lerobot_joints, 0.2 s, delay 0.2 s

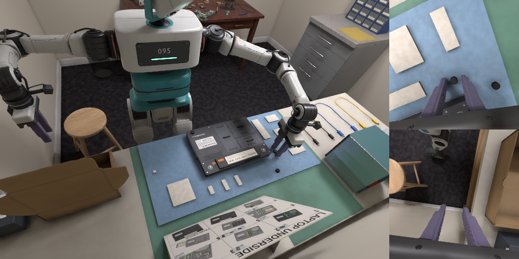R joints 103 109 -94 124 -89 99 -80, 260 -481 977, 0 0 -100, 100 9 0, 40. L joints 70 64 -73 79 -98 88 94, 493 455 887, 0 0 -100, 99 -17 0, 35. Torso joints 385. Base. Camera 850 -126 1631, -58 25 -77, 28 95 9
{"right_j1.pos": 103.0, "right_j2.pos": 109.2, "right_j3.pos": -94.4, "right_j4.pos": 124.5, "right_j5.pos": -89.1, "right_j6.pos": 99.0, "right_j7.pos": -79.9, "right_grip.pos": 31, "left_j1.pos": 69.9, "left_j2.pos": 63.6, "left_j3.pos": -72.7, "left_j4.pos": 78.8, "left_j5.pos": -98.2, "left_j6.pos": 87.6, "left_j7.pos": 94.3, "left_grip.pos": 27, "t1.pos": 384.6, "forward.pos": 0.0, "left.pos": 0.0, "turn_left.pos": 0.0}

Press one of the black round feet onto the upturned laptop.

{"right_j1.pos": 103.0, "right_j2.pos": 109.2, "right_j3.pos": -94.4, "right_j4.pos": 124.5, "right_j5.pos": -89.1, "right_j6.pos": 99.0, "right_j7.pos": -79.9, "right_grip.pos": 31, "left_j1.pos": 69.9, "left_j2.pos": 63.5, "left_j3.pos": -72.7, "left_j4.pos": 78.7, "left_j5.pos": -98.3, "left_j6.pos": 87.4, "left_j7.pos": 94.3, "left_grip.pos": 0, "t1.pos": 384.6, "forward.pos": 0.0, "left.pos": 0.0, "turn_left.pos": 0.0}
